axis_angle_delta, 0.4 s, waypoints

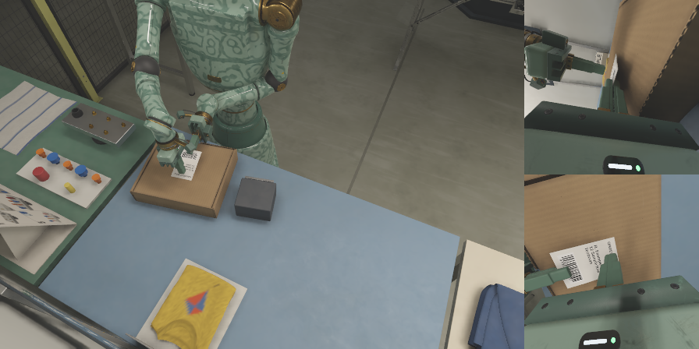R 547 63 99, 8 14 -99, 99 14 10, 0. L 458 46 83, 98 12 -14, -14 -1 -99, 0. Base. Camera 1064 586 1060, -51 -23 -83, -37 93 -3

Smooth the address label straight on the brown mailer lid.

right position: 0.0 0.0 -0.3; rotation: 0.46 -0.72 -0.52 0.1
left position: 0.0 0.0 0.0; rotation: -0.77 -0.63 0.04 0.1; gripper: 0.1
base: 0.0 0.0 0.0
